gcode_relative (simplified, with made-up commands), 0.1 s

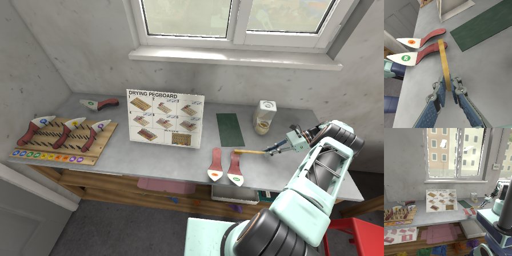R 496 -215 37, -13 77 -62, 98 0 -21, 13. Base. Head 6 49. Camera -2 143 762, 66 7 -75, 10 -99 0

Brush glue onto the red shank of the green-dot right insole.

G91 G1 X-3.4 Y10.2 Z3.6 A0.0 B-0.7 C0.0 S8.6
